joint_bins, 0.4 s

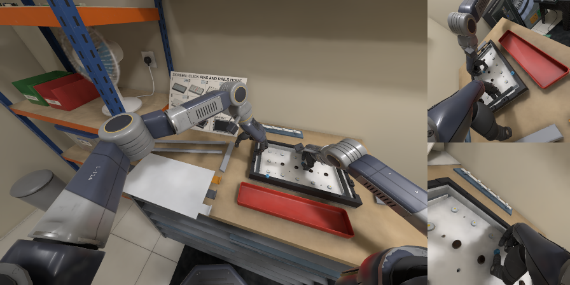R joints 82 77 -90 104 48 -64 49, 499 -409 21, 7 -3 -100, 93 -36 7, 9, tips 17 30 107, 18 64 108, 6 43 74, -10 40 66, -22 39 60. L joints -8 95 -84 50 107 -75 -54, 514 -153 109, 19 12 -98, 29 94 17, 70, tips 14 -4 125, 23 -89 125, 6 -89 125, -10 -40 66, -22 -39 60. Torso joints 492. Base. Camera 117 -5 512, 73 -2 -68, -3 -100 0

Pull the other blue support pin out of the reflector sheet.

128 123 124 125 122 132 128 24 128 128 128 128 128 128 128 128 128 128 128 128 128 128 128 127 128 128 126 128 128 127 187 128 128 128 128 128 128 128 128 128 128 128 128 128 128 128 128 128 128 128
